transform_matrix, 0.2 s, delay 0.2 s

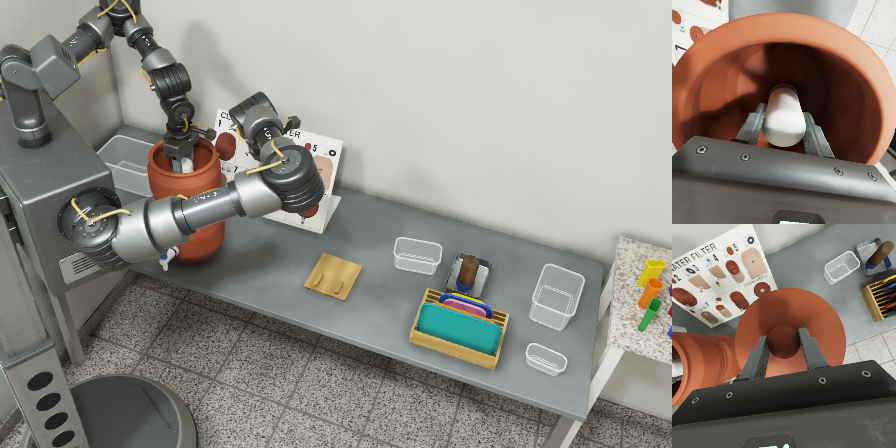R 569 -159 433, 49 19 -85, 36 -93 0, 41. L 442 147 291, 0 0 -100, -85 -52 0, 49. Base. Camera -226 -1240 1523, 49 54 -68, 78 -62 6
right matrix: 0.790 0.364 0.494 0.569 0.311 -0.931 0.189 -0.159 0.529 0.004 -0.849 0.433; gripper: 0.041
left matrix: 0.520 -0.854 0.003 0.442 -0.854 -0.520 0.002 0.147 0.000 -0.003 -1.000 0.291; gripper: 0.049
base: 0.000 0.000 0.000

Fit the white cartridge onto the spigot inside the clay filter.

right matrix: 0.789 0.364 0.495 0.568 0.311 -0.931 0.189 -0.159 0.530 0.004 -0.848 0.435; gripper: 0.032
left matrix: 0.520 -0.854 0.000 0.441 -0.854 -0.520 0.001 0.147 -0.001 0.000 -1.000 0.287; gripper: 0.039
